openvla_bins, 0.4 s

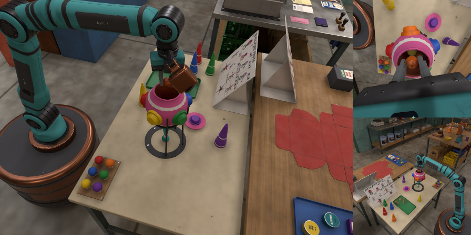R -36 -133 848, -5 63 78, 98 -10 15, 30. Base. Camera 928, 6 -64 -77

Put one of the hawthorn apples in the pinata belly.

125 160 168 129 128 128 67 128 128 128
